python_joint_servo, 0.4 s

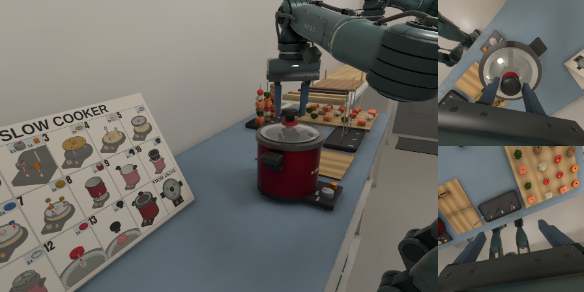R joints 111 34 -87 102 -70 100 -109, 415 -113 286, 0 0 -100, 0 -100 0, 110. L joints 95 73 -80 106 95 -104 166, 410 377 215, 0 1 -100, 73 68 0, 47. Torso joints 414. Base. Camera 73 949 399, 66 -64 -38, -71 -70 -4
right.servo_j([1.937, 0.589, -1.525, 1.787, -1.215, 1.743, -1.905])
right.gripper.move(0.110)
left.servo_j([1.660, 1.281, -1.404, 1.855, 1.664, -1.811, 2.905])
left.gripper.move(0.047)
torso.move(0.414)
base.move(0.000, 0.000, 0.000)

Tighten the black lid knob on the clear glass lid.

left.servo_j([1.659, 1.284, -1.403, 1.860, 1.665, -1.811, 2.909])
left.gripper.move(0.007)
